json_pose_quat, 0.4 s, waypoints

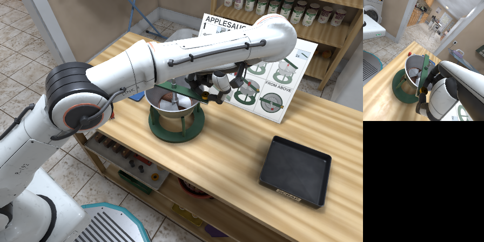R 657 -191 180, 0 3 -100, -3 100 3, 8, tips 24 46 154, 25 86 156, 9 64 89, -14 61 80, -31 59 72. Base. Camera 212 -464 729, 46 40 -79, 62 -79 -3
{"arm": {"position": [0.657, -0.191, 0.180], "rotation": [0.001, -0.016, 1.000, 0.017], "gripper": 0.008, "thumb": [0.024, 0.046, 0.154], "index": [0.025, 0.086, 0.156], "middle": [0.009, 0.064, 0.089], "ring": [-0.014, 0.061, 0.080], "little": [-0.031, 0.059, 0.072]}, "base": [0.000, 0.000, 0.000]}

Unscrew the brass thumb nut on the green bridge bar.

{"arm": {"rotation": [-0.003, 0.001, 1.000, 0.019], "gripper": 0.006, "ring": [-0.014, 0.060, 0.079]}}
